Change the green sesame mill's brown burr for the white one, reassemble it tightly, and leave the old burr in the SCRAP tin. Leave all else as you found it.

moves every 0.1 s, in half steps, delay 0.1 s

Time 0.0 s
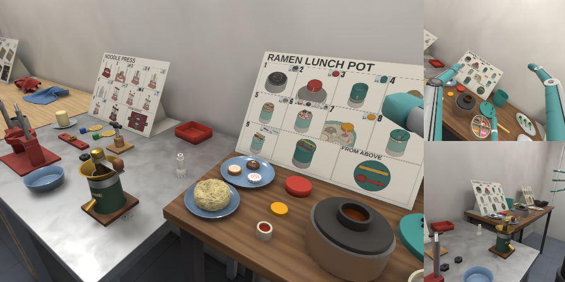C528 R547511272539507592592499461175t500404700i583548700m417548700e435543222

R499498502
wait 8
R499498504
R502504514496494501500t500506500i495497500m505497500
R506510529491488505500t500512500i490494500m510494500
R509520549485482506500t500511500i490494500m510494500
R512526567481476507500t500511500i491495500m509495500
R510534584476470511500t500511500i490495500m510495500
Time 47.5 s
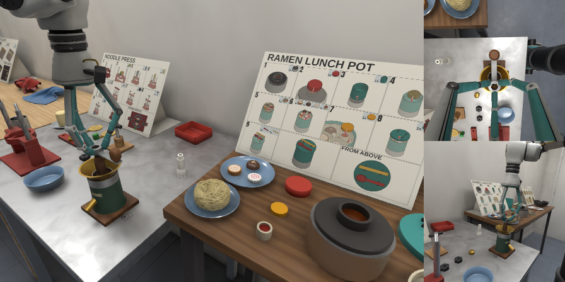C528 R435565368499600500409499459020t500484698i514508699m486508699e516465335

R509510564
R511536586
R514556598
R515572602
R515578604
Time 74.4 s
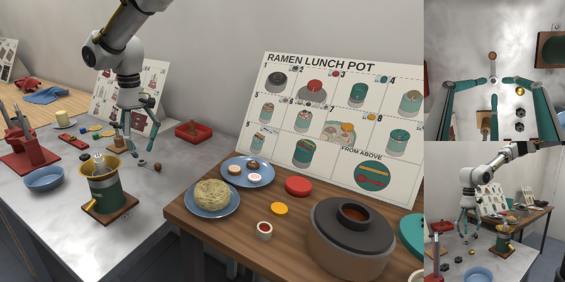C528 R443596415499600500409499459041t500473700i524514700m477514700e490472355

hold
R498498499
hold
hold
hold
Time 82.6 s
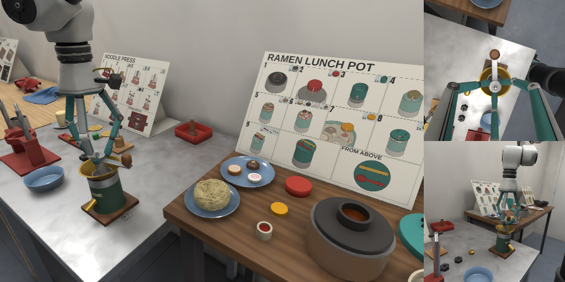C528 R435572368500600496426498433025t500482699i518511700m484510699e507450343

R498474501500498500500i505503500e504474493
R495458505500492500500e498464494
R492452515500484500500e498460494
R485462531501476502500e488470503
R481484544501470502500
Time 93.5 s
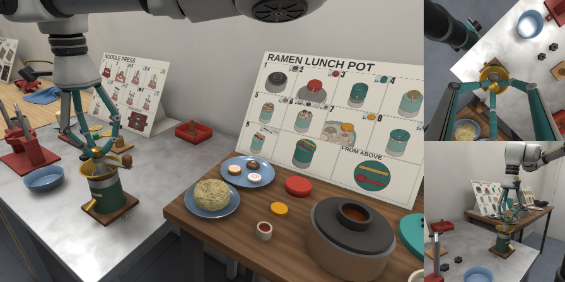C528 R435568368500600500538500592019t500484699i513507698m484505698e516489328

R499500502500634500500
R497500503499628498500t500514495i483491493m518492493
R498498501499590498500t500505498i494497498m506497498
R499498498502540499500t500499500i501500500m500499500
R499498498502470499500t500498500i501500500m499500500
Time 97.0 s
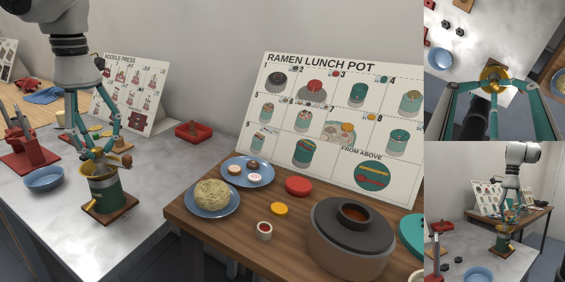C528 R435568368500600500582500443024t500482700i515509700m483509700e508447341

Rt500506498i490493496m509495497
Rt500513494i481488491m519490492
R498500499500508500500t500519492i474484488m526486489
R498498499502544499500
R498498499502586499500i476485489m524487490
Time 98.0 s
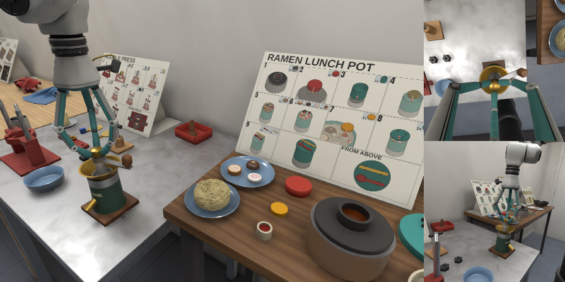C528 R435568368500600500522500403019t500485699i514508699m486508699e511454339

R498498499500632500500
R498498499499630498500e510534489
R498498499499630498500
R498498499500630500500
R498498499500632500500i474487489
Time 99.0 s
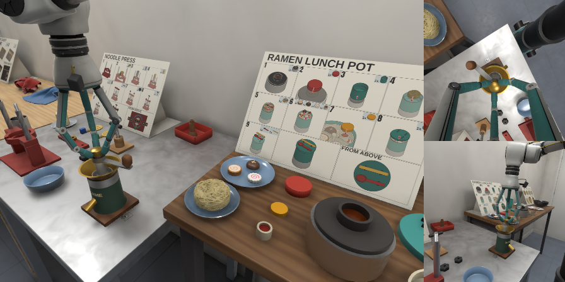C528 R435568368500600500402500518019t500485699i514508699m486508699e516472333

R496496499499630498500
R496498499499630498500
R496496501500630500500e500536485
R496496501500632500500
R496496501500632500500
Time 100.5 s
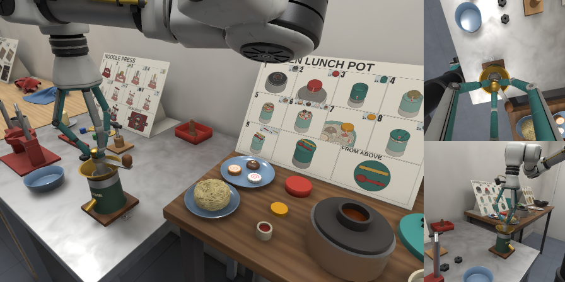C528 R435568368499600500598501522021t500484699i515508700m484509699e515498324

R498498501500386500500t500498500i502501500m499501500
R498498499500374500500t500495500i505503500m496503500e510452514
R498500499500372500500t500494500
R498500499500370500500
R496498499500370500500t500499500m499501500
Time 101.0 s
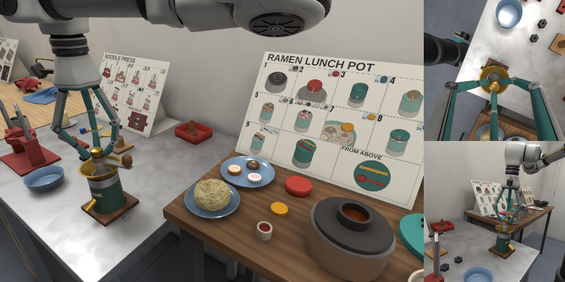C528 R435568368500600500555500584033t500477700i520511700m480511699e516491326

R496498499500370500500e504452515
R496498499500372500500
R498498499500372500500
R498498501500372500500
R498498499500370500500
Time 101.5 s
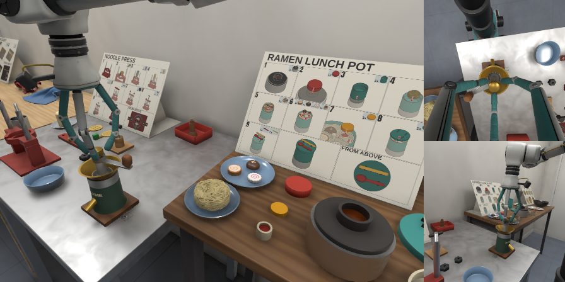C528 R435568368500600500461500592035t500476700i521512700m479512700e517481330

R498498501500370500500e499454513
R498498499499370498500
R498498501500372500500
R496498499500372500500
R498498499500372500500
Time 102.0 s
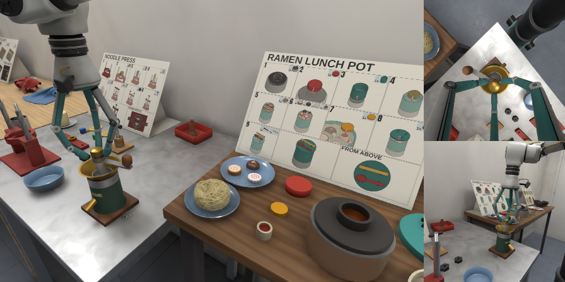C528 R435568368500600500402500519035t500476700i521512700m479512700e516472333

R498498499500370500500e493454512
R498498501500370500500
R498498501500372500500
R498498501500372500500
R498498499500372500500
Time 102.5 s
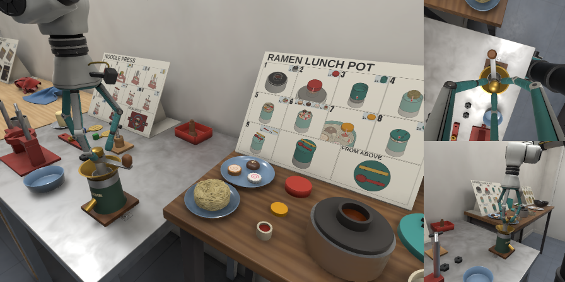C528 R435568368500600500430500429035t500476700i521512700m479512700e514463336

R496498499500370500500
R496498499500370500500
R496498499500370500500e485456512
R498498501500372500500t500503500i497499500m503499500
R498498501502372499500t500505500i495498500m505498500
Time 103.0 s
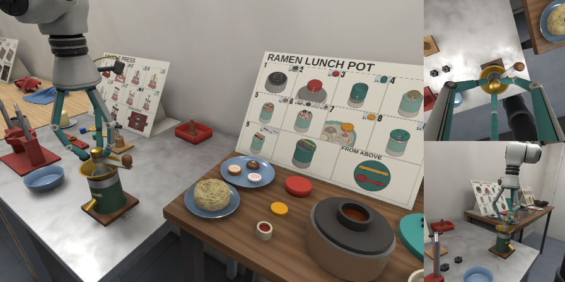C528 R435568368500600500520500402035t500476700i521512700m479512700e511454339

R498498501500378500500t500505500i495497500m504498500
R498498499500414500500t500505500i495497500m504497500
R498498499500456500500t500505500i495497500m504497500
Rt500501500i495497500m501500500
Rt500506498i491494497m509496497
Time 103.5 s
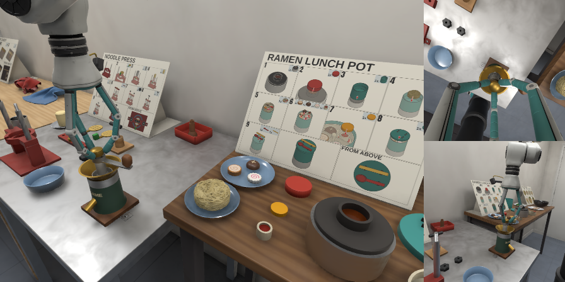C528 R435568368500600500582500442022t500483700i515509700m484509700e508447341

Rt500514495i483489492m518490493
Rt500514495m519491493
Rm518492493
R498498501500524500500i483489492
R498498501500564500500t500513495i482489492m518492493
R498498501500602500500t500514495m518491493
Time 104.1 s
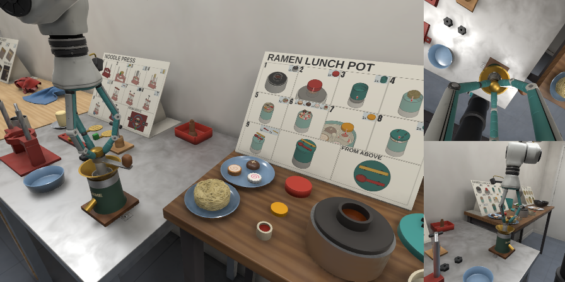C528 R435568368500600500581500441019t500484699i514508699m486508699e508448341

R498498501500622500500i480489492m518490493
R498498499500628500500
R498498499500630500500i479488491m519489492e517532485
R498498499499630498500t500515495m520489492
R498498499499628498500i478488491
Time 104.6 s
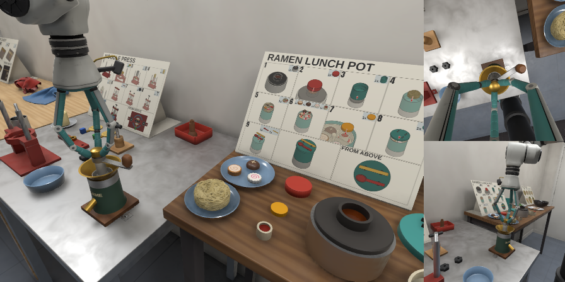C528 R435568368499600500507500400019t500484699i514508699m486508699e512455338

R498498499500628500500t500516494i477487490m521488491
R498496499500628500500t500518494i476487489m523488490
R498498499500630500500i475486489m523487490
R498498499500630500500
R496496499500630500500
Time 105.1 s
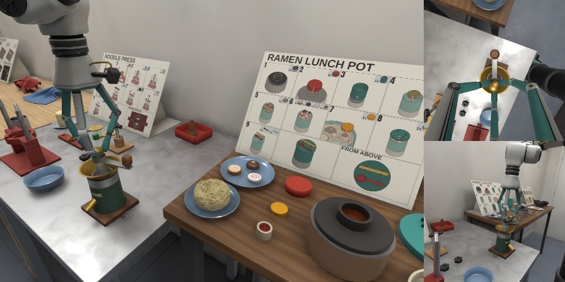C528 R435568368500600500422500438019t500485699i514508699m486508699e515464336

R496496499500628500500
R496496499499628498500e508538485
R496496499499630498500
R496496499500630500500
R496498499500630500500e506534484
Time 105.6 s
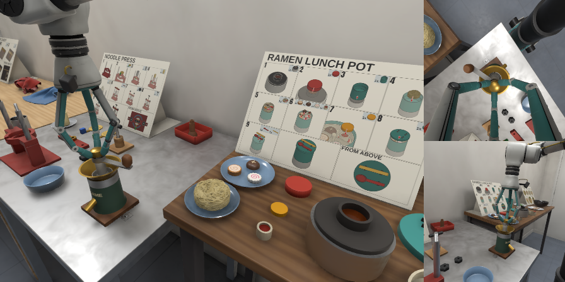C528 R435568368500600500405500531019t500485699i514508699m486508699e516473333

R496496499500628500500
R496496501500628500500
R496496501500630500500
R496496501500630500500
R496496501499630498500
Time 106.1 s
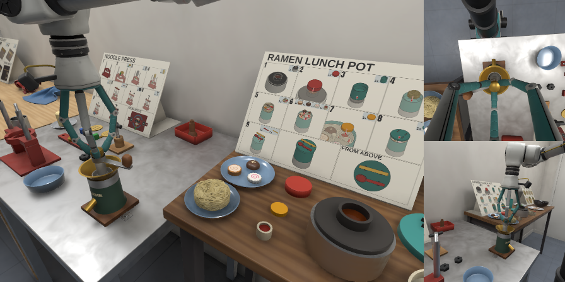C528 R435568368500600500472500596019t500485699i514508699m486508699e517482330

R496496501499628498500e500538484
R496496501501628498500
R496496501502628499500
R496496501502630499500
R498496501500630500500i475487489m524489490e496542478
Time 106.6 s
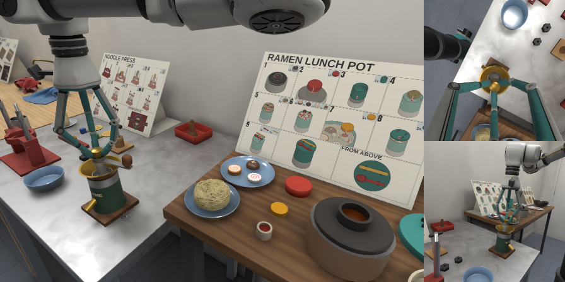C528 R435568368500600500564500577019t500484699i514508699m486508699e516492326

R498498501500606500500t500509497i487493495m512494496
R498498501500564500500t500499500i500499500m500499500
R498498501500502500500i501500500m499500500
R498498501500438500500t500499500i501501500m499501500
R498498501500392500500t500499500i501501500m499501500e511458511
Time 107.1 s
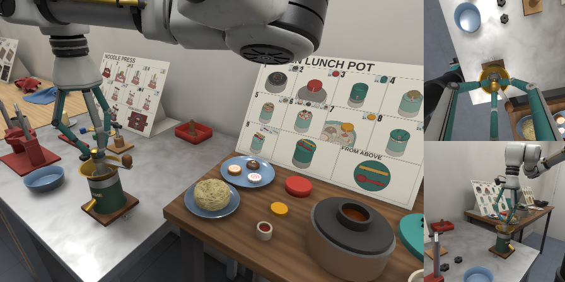C528 R435568368499600500597501523022t500482699i515508700m484508700e515499323

R496498499500370500500t500498500i502501500m499501500
R497500497500364500500t500494500i505503500m496503500
R498500499500364500500e510450514
R498498499500364500500t500497500
R496498501500364500500
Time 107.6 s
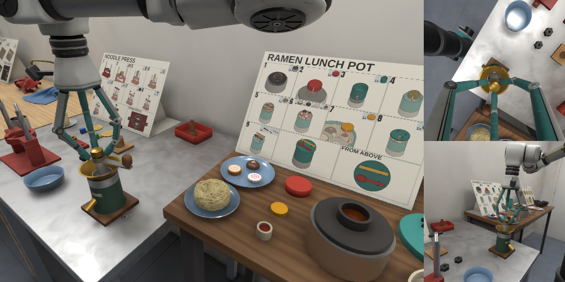C528 R435569368500600500541500591034t500476699i520511700m480511700e516489327

R496498499500364500500
R498498499500364500500e502452514
R498498499500366500500
R498498501500366500500
R498498499500364500500
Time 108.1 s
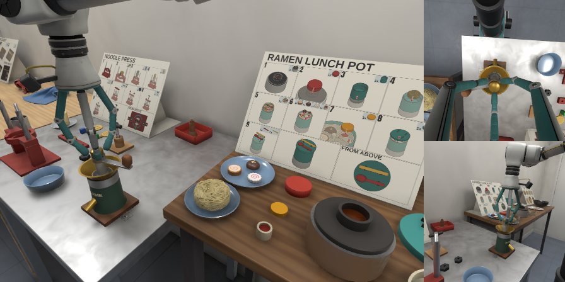C528 R435568368500600500443500582035t500476699i521512700m479512700e517479331

R498498499500364500500e497452513
R498498499500364500500
R496498501500364500500
R498498501500364500500
R498498499499364498500
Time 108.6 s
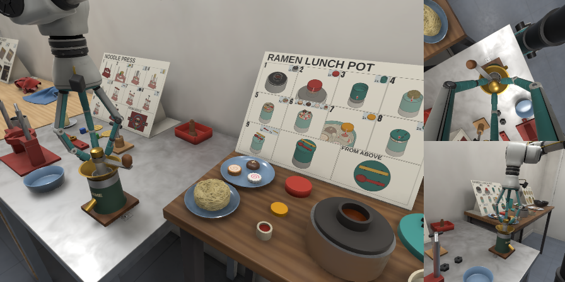C528 R435568368500600500400500494035t500476699i521512700m479512700e516469334

R498498501500364500500
R496498499500364500500e490454515
R498498501500364500500
R498498501500364500500
R498498499500364500500
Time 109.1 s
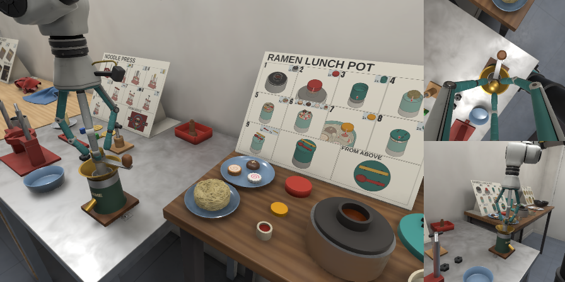C528 R435568368500600500454500411035t500476699i521512700m479512700e513460337

R498498499500366500500
R498498499500366500500t500504500i495497500m505497500
R498498501500364500500e484456510
R496498499500388500500t500504500i495497500m505497500
R498498501500432500500t500504501i495497500m505497500
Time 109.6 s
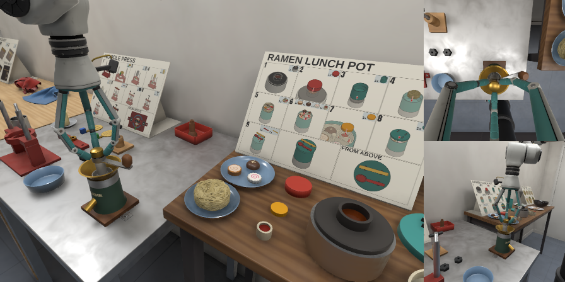C528 R435568368500600500552500415027t500479699i517510700m483510700e510451340

Rt500504501i495497500m505497500
Rt500501500i499500500m501500500
Rt500507497i490494496m510495496
Rt500515494i481489492m520490492
R496498499500524500500t500520492i475485488m527486488
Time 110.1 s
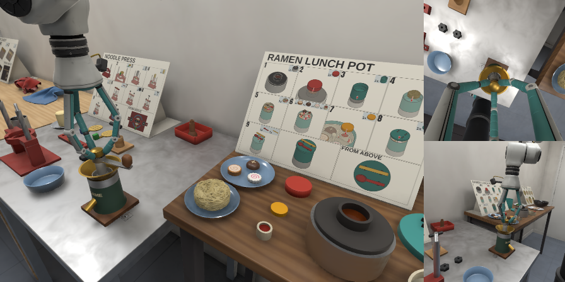C528 R435568368500600500575500434020t500483699i514508700m485508700e508448341

R496498499500568500500
R498498499502608499500t500518494
R498496499502630499500t500514496i478490491m521486491
R498496499500636500500t500511497i480494493m516487493e520538482
R498498501500636500500t500513496i478493492m519486492
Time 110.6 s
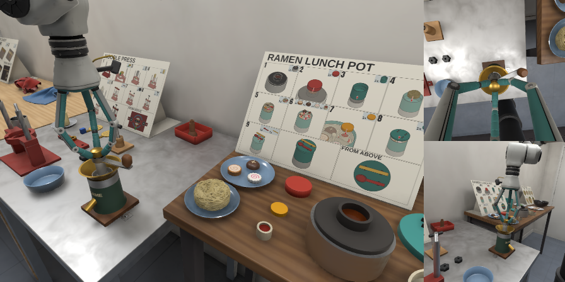C528 R435568368500600500521500402019t500484699i515506699m487509699e511453339

R498498501500636500500t500512496i480494493m517488493
R496498501500636500500t500514495i478492491m520487491
R496498501500636500500t500515495i476490491m522485490
R496498501499636498500t500512496i479492492m519487492
R496496501499636498500i480493493m517488493
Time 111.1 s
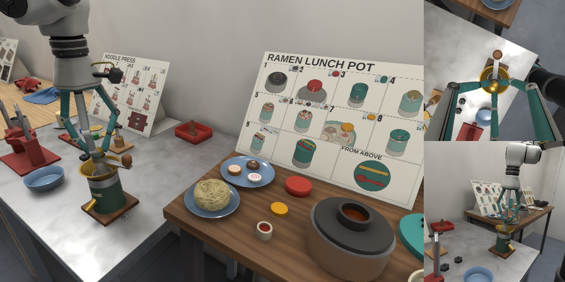C528 R435569368500600500427500432019t500484699i514507700m487508700e514462336

R496496501500636500500t500513496i478492492m520486491
R498498501500636500500t500511496i480493492m517488492e513536480
R498498499500636500500t500513495i477492491m520486491
R498496501499638498500t500515495i475491490m522485490
R496496501499638498500t500511497i480493493m517488493
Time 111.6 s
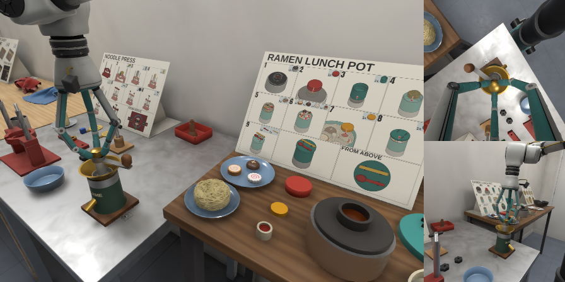C528 R435569368500600500404500527019t500484698i514507700m486508700e516471333

R498496501500636500500
R498498501502636499500i480494493
R498496499502636499500e505540480
R498496499499636498500t500514495i477493491m520487491
R498498501500636500500t500512496i480494492m518488492
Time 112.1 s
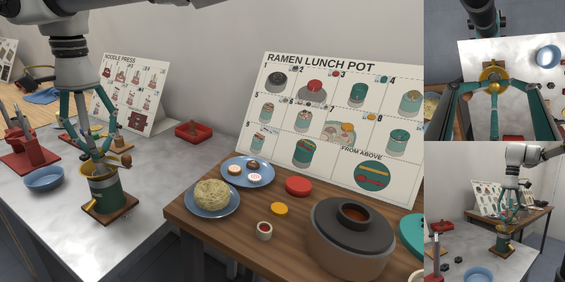C528 R435569368500600500475500597019t500483699i514508700m486508700e517482330

R498498501500636500500
R498496499500636500500i480494493e499542480
R498496499500636500500
R498496499500638500500
R498496499500638500500i479494492m519488491
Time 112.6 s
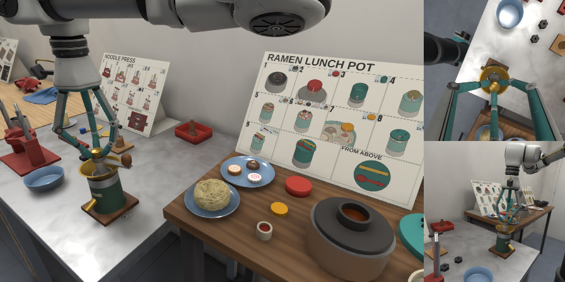C528 R435569368500600500570500572019t500483699i514508699m486508700e516492326

R498498499500612500500t500506498i489497496m510494496e493536483
R498498499499566498500t500499500i500499500m500500501
R498498499499504498500i501500500m499500500
R496498499500442500500t500499500i501501500m498500500
R496498501500398500500t500498500i501502500m498501500
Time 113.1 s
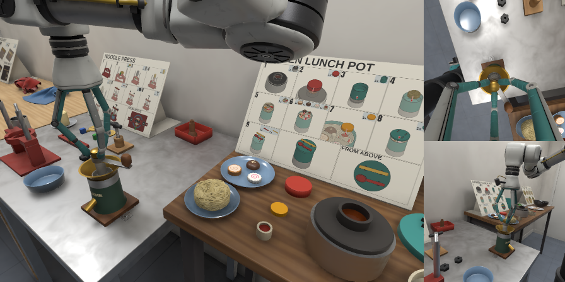C528 R435569368500600500597500526023t500482699i516508700m485509700e515498324

R498498501500376500500t500498500i502502500m498501500e512454513
R498498499500372500500t500495500i505503499m495503499
R498498499500372500500t500497500m496503499
R496498499500372500500i503502500e508452514
R496498501500370500500t500499500
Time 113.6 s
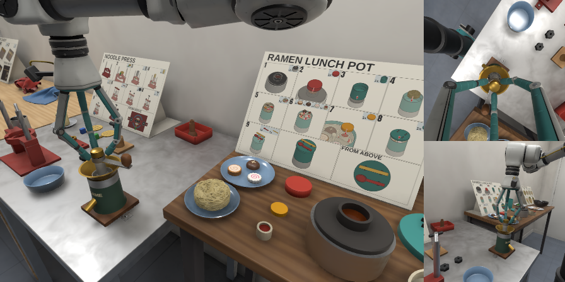C528 R435569368500600500538500592034t500477699i520511699m479512699e516490327

R498498501500370500500
R498498499500370500500
R498498499500372500500e501456512
R498498499500372500500
R498498501500372500500
